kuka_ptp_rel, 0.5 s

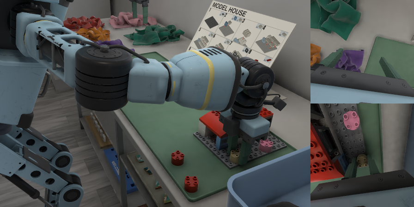R joints 104 81 -84 79 89 -82 -4, 447 -620 27, 1 0 -100, 2 -100 0, 30. L joints 135 40 -103 87 104 -89 46, 563 241 162, 0 0 -100, 0 -100 0, 110. Torso joints 402. Base. Camera 21 -1035 490, 38 78 -50, 90 -44 0

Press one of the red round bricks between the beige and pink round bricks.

R: PTP_REL {A1 1.26, A2 1.34, A3 1.37, A4 1.65, A5 -0.24, A6 -2.30, A7 0.91}
R: GRIP(46.2)
L: PTP_REL {A1 0.02, A2 0.13, A3 0.00, A4 0.17, A5 -0.01, A6 0.03, A7 0.04}
